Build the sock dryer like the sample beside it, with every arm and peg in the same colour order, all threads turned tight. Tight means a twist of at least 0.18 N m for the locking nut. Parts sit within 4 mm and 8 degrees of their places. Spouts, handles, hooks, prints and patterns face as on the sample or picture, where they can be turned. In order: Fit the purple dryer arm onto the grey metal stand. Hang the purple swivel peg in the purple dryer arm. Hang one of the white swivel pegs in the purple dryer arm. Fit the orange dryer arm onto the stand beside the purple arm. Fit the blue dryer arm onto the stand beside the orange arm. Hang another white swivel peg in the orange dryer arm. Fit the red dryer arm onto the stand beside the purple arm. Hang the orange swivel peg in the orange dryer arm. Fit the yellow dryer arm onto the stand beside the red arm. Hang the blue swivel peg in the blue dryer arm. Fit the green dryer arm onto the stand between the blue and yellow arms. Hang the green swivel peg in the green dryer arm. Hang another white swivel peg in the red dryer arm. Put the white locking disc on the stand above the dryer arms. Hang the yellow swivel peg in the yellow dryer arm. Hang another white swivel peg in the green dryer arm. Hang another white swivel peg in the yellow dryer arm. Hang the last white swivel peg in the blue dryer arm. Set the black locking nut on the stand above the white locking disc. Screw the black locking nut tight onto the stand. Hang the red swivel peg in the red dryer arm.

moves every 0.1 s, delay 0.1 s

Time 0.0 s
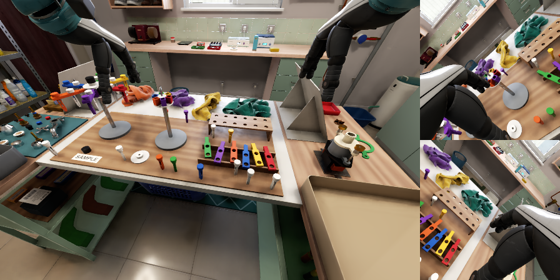C541 R553526328500600500514500599096t515488623i521606624m504606625e608507268 L450533338500600500486500401096t515512623i521394624m504394625e389519286 E508541

hold
R500498499 L500498500
R500492499e498501504 L500492499e503500503
R499484499e496499506 L500484498e505497504
R500478499501500500500e494495506 L500478498501500500500e507492504
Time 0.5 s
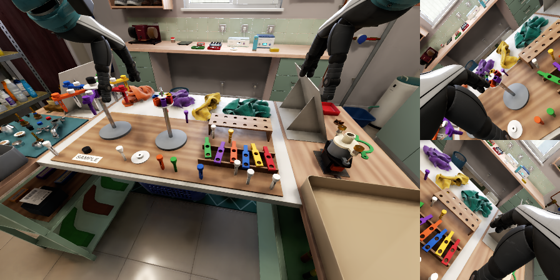C541 R553525329500600500514500599096t515488623i521606624m504606625e607509270 L450532339500600500486500401096t515512623i521394624m504394625e389521287 E508541

R500475498e493492505 L499475499e507488504
R500478499e494488502 L500477500e507487502
R500479500e494486501 L500479500e506485501
R500479500e495485500 L500480500e505485499
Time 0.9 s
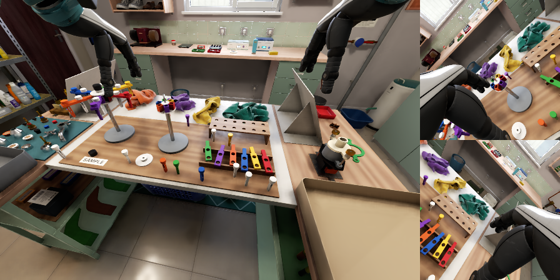C541 R554524332500600501514499599096t515488623i521606624m504606625e605514275 L450530342500600501486501401096t515512623i521394624m504394625e392525292 E508541

R500480500e495485500 L500480500e504483499
R500479501e494484500 L500479501e505483499
R500480501e494485500 L501479500e506483499
R500480501e494485500 L500479501e506483499
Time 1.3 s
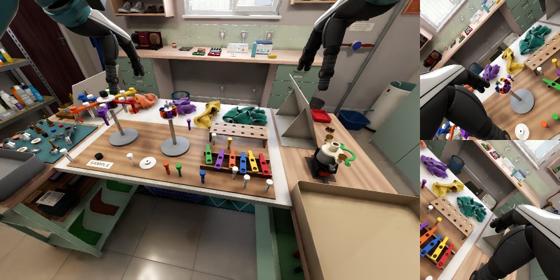C541 R554524336500600501514499599096t515488623i521606624m504606625e603517279 L451531346500600501486501401096t515512623i521394624m504394625e395527296 E508541

R500480501e495486500 L500480501e505484500
R500482500e495488501 L500483500e505487500
R500483501e494489502 L500483501e505487500
R500484501499500500500e495489501 L500484501499500500500e505487500
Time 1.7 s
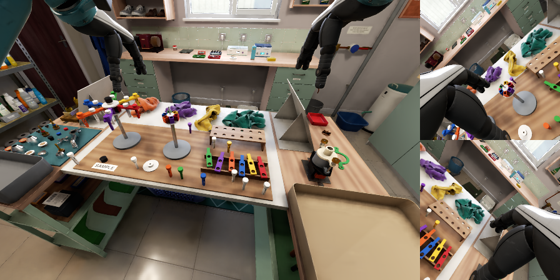C541 R555525339500600501513499599096t515488623i521606624m504606625e602520282 L451531349500600501486501401096t515512623i521394624m504394625e397530299 E508541

R500489501e495494502 L500489501e505492501
Re496502503 Le504500502
R500501501
hold
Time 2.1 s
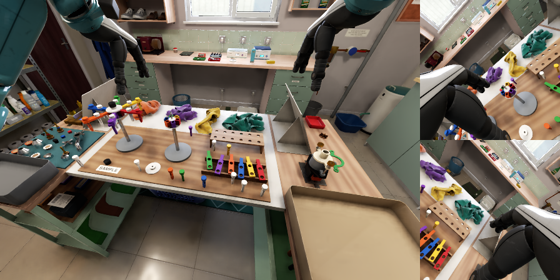C541 R555527341500600500513500599096t515488623i521606624m504606625e600523285 L452534351500600500486500401096t515512623i521394624m504394625e400532301 E508541

hold
L500499499
R500499500
B503504500
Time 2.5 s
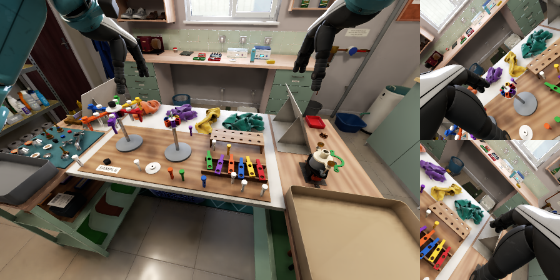C541 R555527341500600500514500599096t515488623i521606624m504606625e600523285 L452533351500600500486500401096t515512623i521394624m504394625e400533301 E508541

B508512499
B514521498
B519529498
L498501502 B524537498
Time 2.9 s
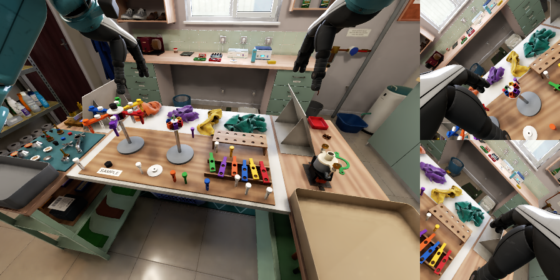C541 R555527341500600500513500599096t515488623i521606624m504606625e601523284 L452533351500600500486500401096t515512623i521394624m504394625e401533300 E508541

B528543498
B531547497
B534551496
B535554496
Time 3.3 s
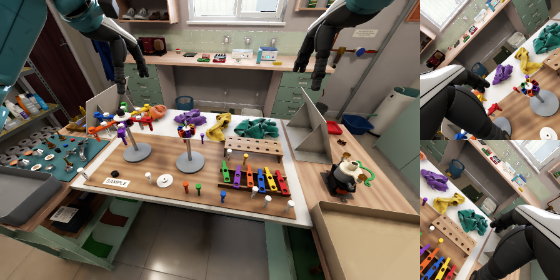C541 R555527341500600500514500599096t515488623i521606624m504606625e602523283 L452533351500600500486500401096t515512623i521394624m504394625e402533299 E508541

B536555497
B536554497
B535553496
B534551496
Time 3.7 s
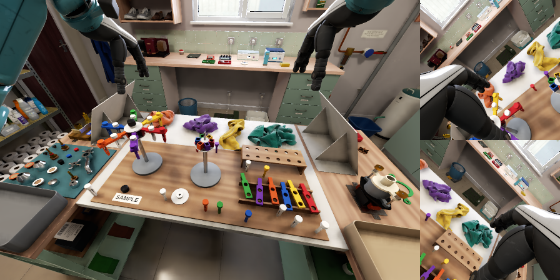C541 R555527341500600500514500599096t515488623i521606624m504606625e602523282 L452533351500600500486500401096t515512623i521394624m504394625e403533298 E508541

B531547497
B527541498
B523535498
B518528498
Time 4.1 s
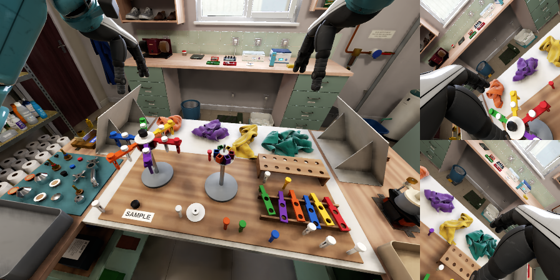C541 R555527341500600500514500599096t515488623i521606624m504606625e602523283 L452533351500600500486500401096t515512623i521394624m504394625e402532299 E508541

B513520499
B508511499
hold
hold
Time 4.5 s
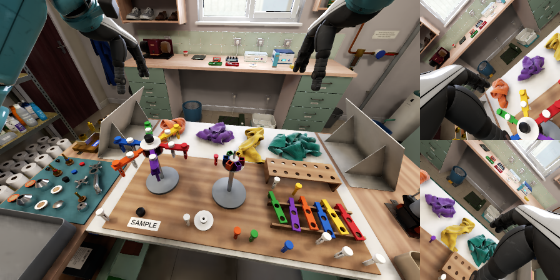C541 R555527341500600500514500599096t515488623i521606624m504606625e600523284 L452533351500600500486500401096t515512623i521394624m504394625e400533300 E508541

hold
hold
hold
hold
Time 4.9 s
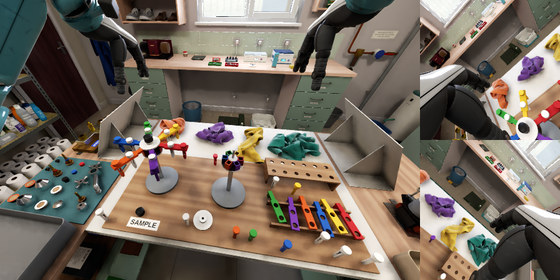C541 R555527341500600500514500599096t515488623i521606624m504606625e600523285 L452533351500600500486500401096t515512623i521394624m504394625e400533301 E508541

hold
hold
hold
hold
Li499500500m500510500
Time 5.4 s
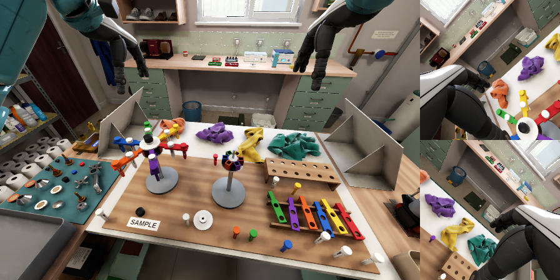C541 R555527341500600500514500599096t515488623i521606624m504606625e599523285 L452533351500600500486500401096t515512623i521394624m504394625e400533301 E508541

Li497500500m500534493
Li495500500m501554471
Li495500500m502547457
Lm502525463
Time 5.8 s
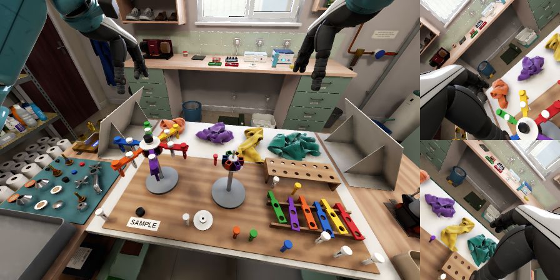C541 R555527341500600500514500599096t515488623i521606624m504606625e599523285 L452533351500600500486500401084t515512623i518395624m504431615e400533301 E508541

hold
Lm500502493
Lm500501494
hold
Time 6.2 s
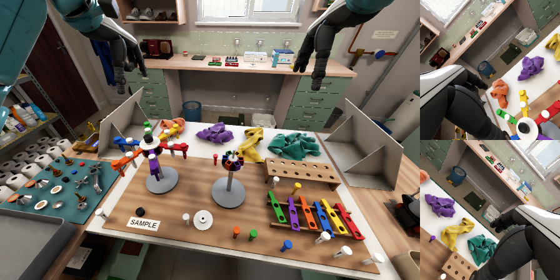C541 R555527341500600500514500599096t515488623i521606624m504606625e599523285 L452533351500600500486500401072t515512623i515395624m506456578e400533301 E508541

Rm500499500
Ri498500500m500485500
Ri496500500m500453485
Ri495500500m501446465
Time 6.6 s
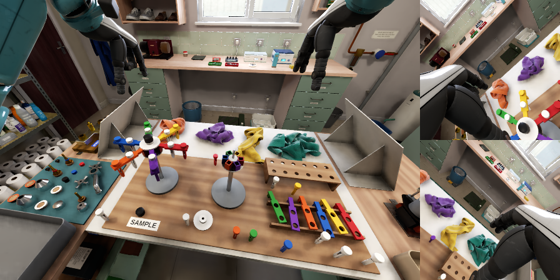C541 R555527341500600500514500599096t515488623i521606624m504602625e599523285 L452533351500600500486500401072t515512623i515395624m506457574e400533301 E508541

Rm502460454
Ri498500500m502483466
hold
Rm501499494
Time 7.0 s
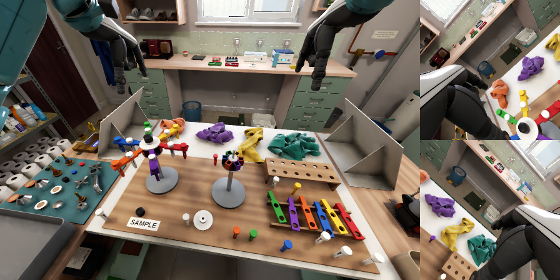C541 R555527341500600500514500599071t515488623i516604624m506545580e599523285 L452533351500600500486500401071t515512623i515395624m506457574e400533301 E508541

Rm500500498
hold
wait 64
R504511499500496500500t500502500i500499500e510505495 L499504497500504500500t500498501i500506502e494500496
R508523499500492500500t500507502i500493502e519515491 L499509494500509500500t500493502i500513502e486500490
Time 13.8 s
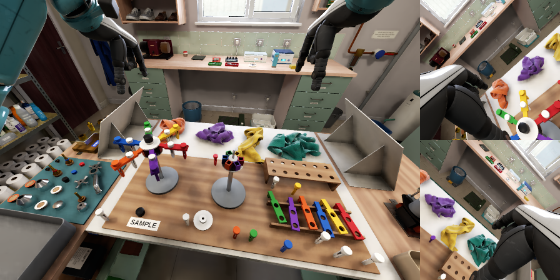C541 R555527341500600500514500599072t515488623i516606624m506544575e599523285 L452533351500600500486500401071t515512623i515395624m506457574e400533301 E508541

R512536498500487500500t500512501i500488501e526526486 L498514490500514500500t500488501i500516501
R515544497500483500500t500515501i500485501e528535483 L498518488500517500500t500488501i500511500
R516549497500482500500i500488500e527537480 L497520487500519500500t500490500i500509500
R516549497500482500500t500510500i500489500e525534477 L497520487500520500500t500495499i500511500
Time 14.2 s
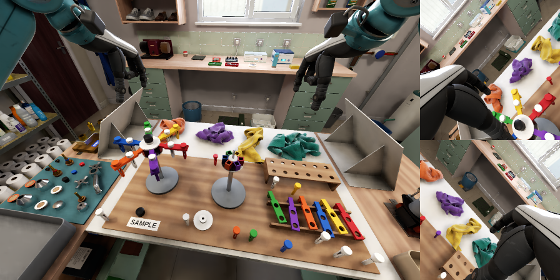C541 R560541340500600500496500600053t515500625i516592626m506544575e609533279 L451539347500600500468500405052t515501626i515411626m506457574e393535296 E508541

R515549496500482500500t500511500i500488500 L497519486500519499500t500496499i500511500
R513549495500481500500t500511500i500488500 L497520486499519499500t500492499i500511499
R512549496499481501500t500509500i500488500 L497520487499519500500t500491500i500505500
R512549496499482501500t500509500i500489500 L497520487500519500500t500490500i500505500e490514488
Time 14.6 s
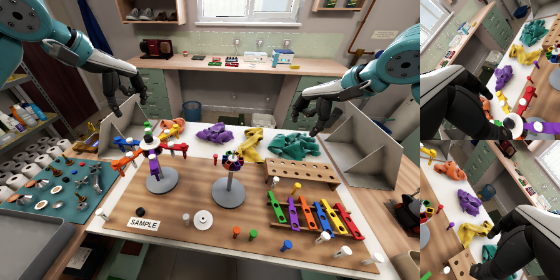C541 R566562339500600500469500595032t515513625i516577626m506544575e619547269 L450547341500600500443500418037t515493625i515424625m506457574e386541290 E508541

R511548495500482500500t500509500i500495500 L497519487500520500500t500490500
R510548495500481500500t500503500 L496519487500520500500t500499500i500501500
R510547495500481500500t501508498i501488497m500500499 L497519487500519500500t501492499i501511498m500499499
R510547494500482500500t500502500i500498500m500500499 L497519487500518500500t500498500i500501500m500499501
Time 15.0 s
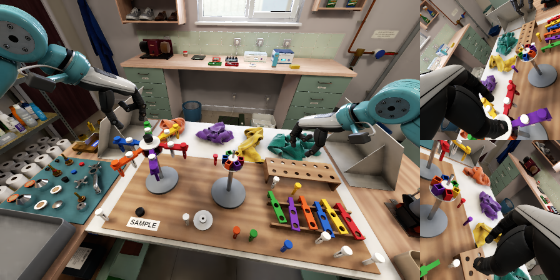C541 R571582336500600500444500583018t515523625i516569626m506544574e623556261 L448555336500600500421500438025t515483625i515428625m506457574e382546284 E508541

R510546494500482500500t500506499i500496499e502512489 L498515490500515500500i499500500
R509546494500481500500t501515496i502488496m500500498 L498511493500510500500t499498500i499495501m500500501
R509545494500481500500t500502500i499500500m500500501 L499506496499505500500
R509544493500481500500t499496501i498507502 Lt500498500i500499500
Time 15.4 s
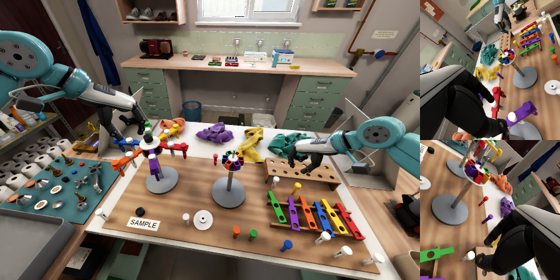C541 R575602334500600500424500565005t516531623i517559624m506544573e624562256 L447562331500600501410501456022t515480625i515430625m506456574e379548280 E508541

R509543493501482499500
R509544493501482499500
R509543493500482500500
R508541494500483500500i500501500
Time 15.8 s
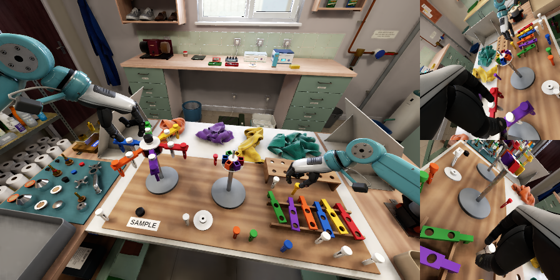C541 R579621331500600500409500542012t515528624i515566625m506544575e621569256 L447562331501600500409500458020t515478625i515429625m506456574e379549280 E508541

R506535495500487499500
R504526496500491499500
R503514498
hold
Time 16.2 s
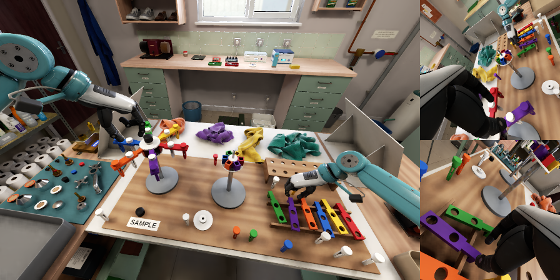C541 R581636329500600500403500523013t515527624i515566625m506544575e616575258 L447562331500600500409500458020t515478625i515429625m506456574e379549280 E508541

R500500500500500500500
hold
R500501501
R500506501
R499512501
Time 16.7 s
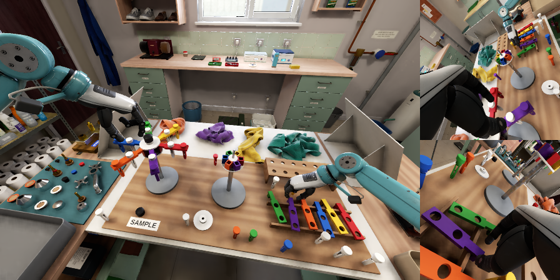C541 R582638329500600500403500522013t515527624i515566625m506544575e616575258 L447562331500600500409500458020t515478625i515429625m506456574e379549280 E508541

R499514500
R500512500
R500507500
hold
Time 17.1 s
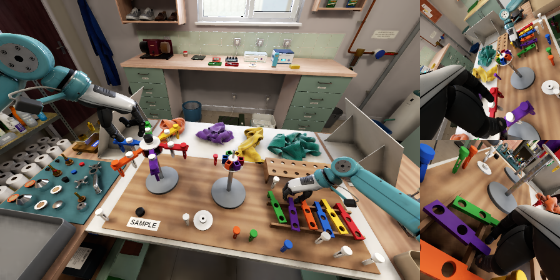C541 R582643329500600500403500522013t515527624i515566625m506544575e614577259 L447562331500600500409500458020t515478625i515429625m506456574e379549280 E508541

R500500500
Rt500502500i500497500
Rt500505500i500495500
Ri500495500
Rt500504500i500494500
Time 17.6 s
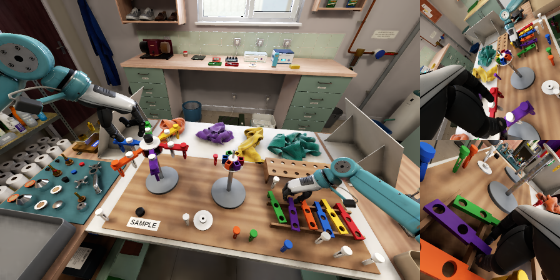C541 R581643329500600500403500522009t515529624i515564626m506544575e613578259 L447562331500600500409500458020t515478625i515429625m506456574e379549280 E508541

Rt500504500i501494500
Rt500499500i500498500
Rt501508498i502492497m500500498
Rt502517494i503484493m500500497
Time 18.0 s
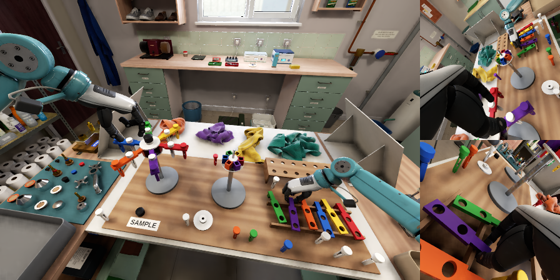C541 R581643329500600500403500522005t515531625i516560626m506544575e614578259 L447562331500600500409500458020t515478625i515429625m506456574e379549280 E508541

R500499500t503523492i504480491m500500497
R499490500m500500497
R498478500500498500500i502480491m500500497
R492466499500492500500m500500497e506485505
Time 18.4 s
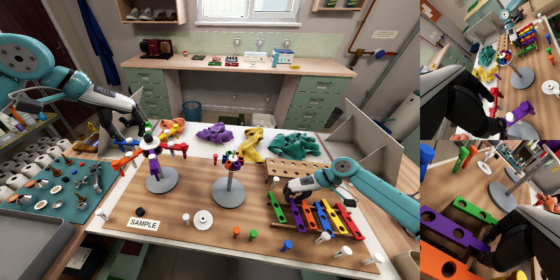C541 R581642329500600500403500522002t514534624i520558625m506544571e614577259 L447562331500600500409500458020t515478625i515429625m506456574e379549280 E508541

R485458499499487500500t505520492m500500497e503482511
R479454500498483500500
R475453501498482501500t507520492i499480491m500500497
R471454503498484501500
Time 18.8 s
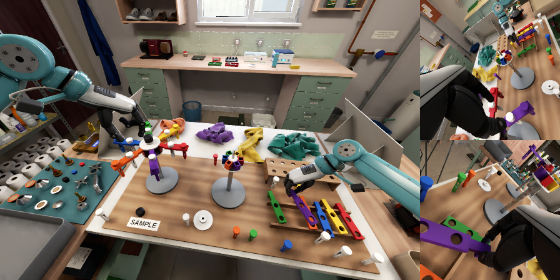C541 R576625329500600499400500506001t513534623i521558625m506544567e615571263 L447563331500600500409500458020t515478625i515429625m506456574e379549280 E508541

R469456504498485500500m500500497
R465459506498487500500
R462462507498489501500
R458466506499491501500t505521492m500501499
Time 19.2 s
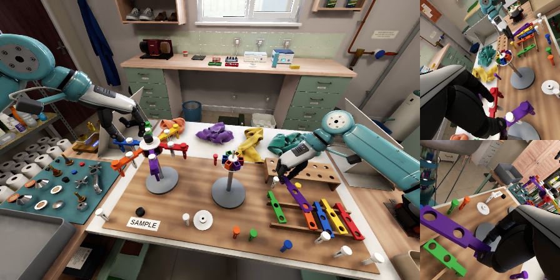C541 R562606330500600497401500483002t516533624i518558625m506544564e609565274 L447563331500600500409500458020t515478625i515429625m506456574e379549280 E508541

R455469506499491501500e474484525
R453473506499492500500
R453475506499494500500
R454479506499495501500
